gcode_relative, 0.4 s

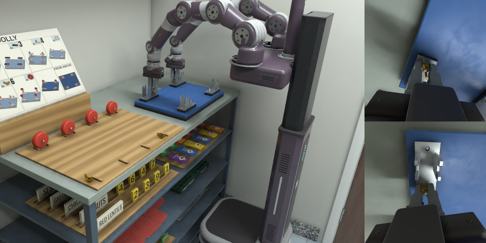R 564 -108 68, 0 -1 -100, -98 -22 0, 14. L 563 106 67, 0 1 -100, -98 -22 0, 17. Base. Camera -363 1433 634, 45 -79 -42, -86 -51 5

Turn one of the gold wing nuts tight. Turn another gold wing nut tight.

T1 G91 G1 X0.3 Y0.4 Z0.1 A-0.2 B0.0 C34.9 S43.2
T2 G91 G1 X-0.2 Y-0.3 Z0.1 A-0.3 B-0.4 C35.0 S43.2
